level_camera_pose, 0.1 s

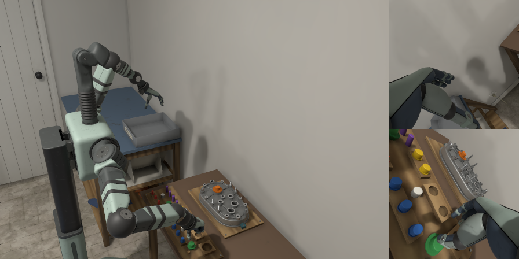R 29 1055 1018, -1 100 0, 67 1 74, 26, tips 13 12 105, 12 66 105, 5 36 62, -9 34 55. L -210 762 1704, 0 100 0, -89 0 -46, 81, tips 13 10 103, 18 -89 104, 3 -89 105, -11 -90 102. Base. Camera 1108, 1 47 88, 100 -3 0
R507764505499600500567501574026t500500500i500500500m500500500r500500500 L447690676500600500411500454081t500500500i500500500m500500500r500500500 B500500500

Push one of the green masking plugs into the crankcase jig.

R507764505499600500566501575026t500499500m500501500
